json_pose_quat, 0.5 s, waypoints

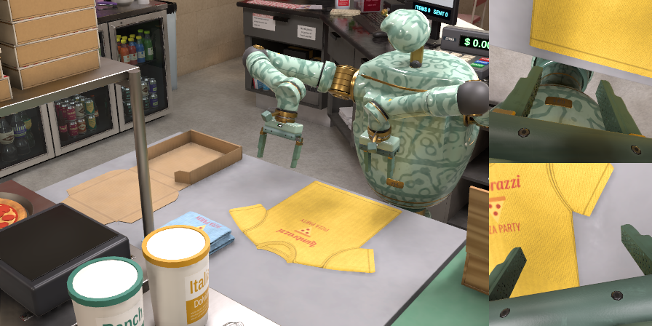R 452 -273 1018, 29 -3 -96, 2 -100 4, 110. L 287 -6 985, -15 1 -99, -5 -100 0, 63. Base. Camera 1872 635 1810, -73 -53 -43, -58 81 -1
{"right": {"position": [0.452, -0.273, 1.018], "rotation": [0.019, 0.989, 0.015, 0.147], "gripper": 0.110}, "left": {"position": [0.287, -0.006, 0.985], "rotation": [0.004, -0.997, 0.023, 0.075], "gripper": 0.063}, "base": [0.000, 0.000, 0.000]}

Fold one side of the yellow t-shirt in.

{"right": {"position": [0.533, -0.239, 0.986], "rotation": [0.031, 0.969, 0.029, 0.242]}, "left": {"position": [0.289, -0.007, 0.933], "rotation": [0.007, -0.992, 0.037, 0.123], "gripper": 0.045}}
